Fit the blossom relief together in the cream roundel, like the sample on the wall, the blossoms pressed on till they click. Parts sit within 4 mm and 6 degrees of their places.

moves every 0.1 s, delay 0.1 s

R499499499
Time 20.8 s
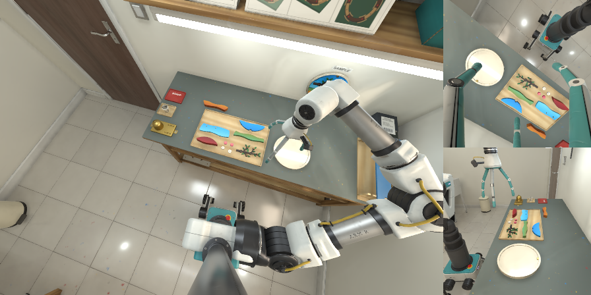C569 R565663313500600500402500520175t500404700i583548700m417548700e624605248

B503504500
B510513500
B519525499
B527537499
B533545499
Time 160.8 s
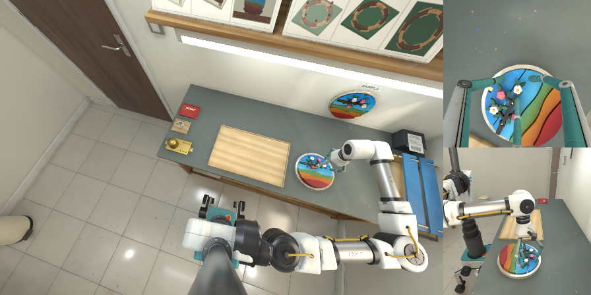C569 R651725305515599503471508405060t500464699i531518700m469519700e641651214

R500453502499500505500
R502449507498500508500e501489516
R503451509497500510500e499488521
R503459509497500510500e499488521
R502469507498500508500
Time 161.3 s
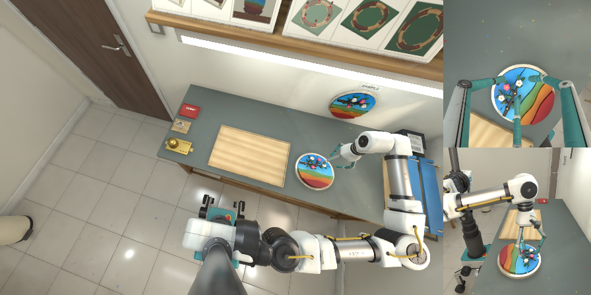C569 R651709307508600502470504405060t500464699i531518700m469518700e641649217

R501480504499500505500
R500487503499500503500
R499492501
hold
hold
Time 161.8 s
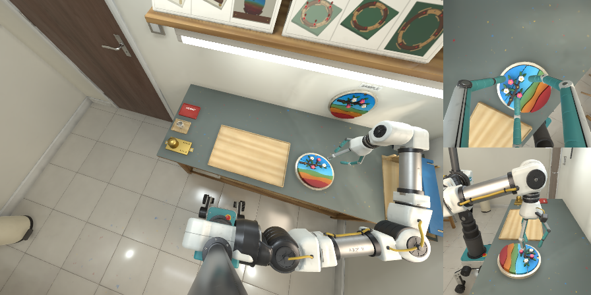C569 R652700309500600500470500405060t500464699i531518700m469518700e641646223

hold
hold
hold
hold
hold
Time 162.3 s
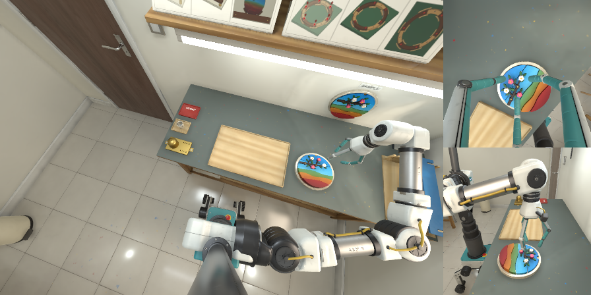C569 R652700309500600500470500405060t500464699i531518700m469518700e641646223

hold
hold
hold
hold
hold
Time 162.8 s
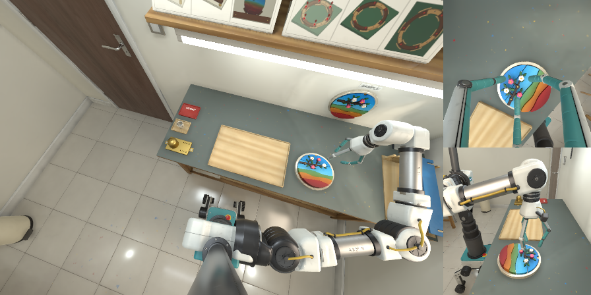C569 R652700309500600500470500405060t500464699i531518700m469518700e641646223

done
